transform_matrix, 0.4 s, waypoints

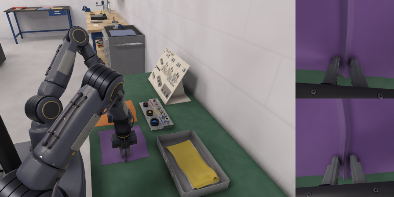R 360 129 873, 0 1 -100, 100 -3 0, 19. L 367 318 873, 0 0 -100, -100 3 0, 20. Base. Camera 261 -570 1596, 25 82 -51, 96 -29 0
right matrix: 0.029 1.000 0.002 0.360 1.000 -0.029 0.007 0.129 0.007 0.002 -1.000 0.873; gripper: 0.019
left matrix: -0.033 -0.999 0.002 0.367 -0.999 0.033 0.004 0.318 -0.004 -0.001 -1.000 0.873; gripper: 0.020
base: 0.000 0.000 0.000

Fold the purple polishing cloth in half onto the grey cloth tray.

right matrix: 0.028 1.000 0.004 0.361 1.000 -0.028 -0.002 0.129 -0.002 0.004 -1.000 0.871; gripper: 0.006
left matrix: -0.033 -0.999 0.001 0.367 -0.999 0.033 0.001 0.319 -0.001 -0.001 -1.000 0.871; gripper: 0.007
